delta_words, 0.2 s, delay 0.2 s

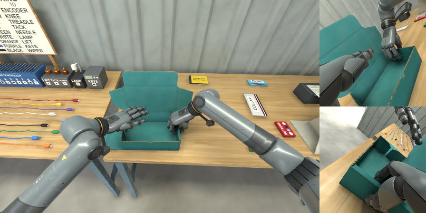R 83 583 401, 0 100 0, -100 0 -1, 3, tips 17 36 124, 24 56 122, 6 56 121, -14 57 121. L -116 506 350, 22 96 19, -58 29 -76, 28, tips 59 -103 75, 33 -142 97, 6 -153 101, -21 -140 101. Base. Head 0 46. Camera 627, 0 72 69, 100 0 0

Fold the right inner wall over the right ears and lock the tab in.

R right 23 away 3 cw 1 close 3t505525490i499485493m500488492r500500501 L right 58 up 28 near 12 tipnear 2 ccw 16 tipleft 5 close 1t500500500i500501501m500500500r500500500 B500500500
